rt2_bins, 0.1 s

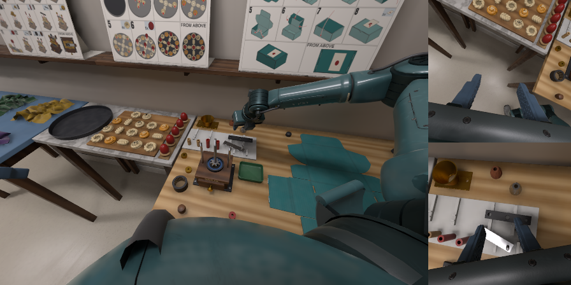R 530 -309 123, 48 -10 -87, -19 -98 0, 50. L 395 325 281, 48 -15 -86, -30 -95 0, 63. Base. Head -20 46. Camera 105 -27 530, 66 -24 -72, -34 -94 0

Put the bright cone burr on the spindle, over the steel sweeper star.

0 137 115 119 128 128 134 140 128 128 128 128 128 128 110 128 128 128 128 128
